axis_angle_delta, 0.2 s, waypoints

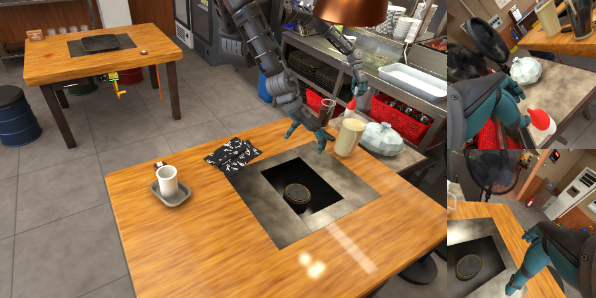R 403 -462 313, 0 0 -100, 100 0 0, 96, tips 15 -12 123, 21 106 124, 4 106 125, -13 107 122. L 527 500 67, 9 -6 -99, -67 73 -11, 37, tips 15 -21 124, 24 -73 126, 6 -73 125, -10 -40 66. Base. Camera 488 -1228 889, -34 68 -65, 88 47 2

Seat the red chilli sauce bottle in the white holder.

right position: 0.0 0.0 0.0
left position: 0.0 0.0 -1.6; gripper: 3.3; thumb: 0.1 -0.4 0.0; index: -0.1 0.5 -0.1; middle: 0.0 0.2 0.0; ring: 0.0 -0.1 0.0
